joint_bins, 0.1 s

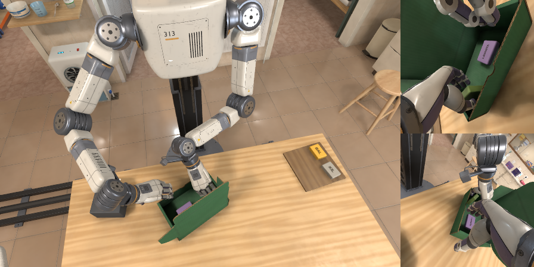R joints 37 41 -45 84 89 -84 -83, 483 -207 932, 0 0 -100, -32 95 0, 89, tips 15 -5 124, 21 99 125, 4 99 125, -12 99 122, -28 98 106. L joints 21 -1 -59 86 -21 -95 47, 456 -10 861, -8 37 -93, -100 -1 8, 39, tips 15 -19 124, 21 -74 125, 4 -74 125, -12 -75 122, -28 -77 109. Torso joints 847. Base. Camera 804 -64 1762, -56 8 -82, 19 98 -4

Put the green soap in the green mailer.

128 128 128 128 128 128 128 237 128 128 128 128 128 128 128 128 128 128 128 128 128 128 128 128 128 128 129 127 127 128 87 128 124 128 128 131 128 128 132 128 128 133 128 128 132 128 128 128 128 128
